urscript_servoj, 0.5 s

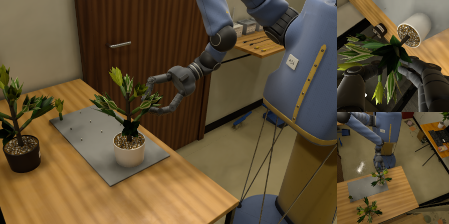R joints 133 14 -135 140 -61 -55 68, 721 -57 225, 89 14 -43, -41 65 -64, 23, tips 0 -21 174, 15 23 176, -15 24 176. Torso joints 625. Base. Camera 1019 827 772, -33 -78 -53, -93 36 4
servoj([2.3209, 0.2463, -2.3489, 2.4480, -1.0704, -0.9662, 1.1913])
rq_move(217)
set_thumb([0.000, -0.021, 0.174])
set_index([0.015, 0.023, 0.176])
set_middle([-0.015, 0.024, 0.176])
set_torso([0.625])
set_base([0.000, 0.000, 0.0000])

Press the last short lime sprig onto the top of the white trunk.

servoj([2.2131, 0.5838, -2.3381, 2.4549, -0.7484, -0.9680, 0.5657])
rq_move(197)
set_thumb([0.000, -0.029, 0.176])
set_index([0.015, 0.028, 0.178])
set_middle([-0.015, 0.028, 0.178])
set_base([0.000, 0.000, -0.0001])
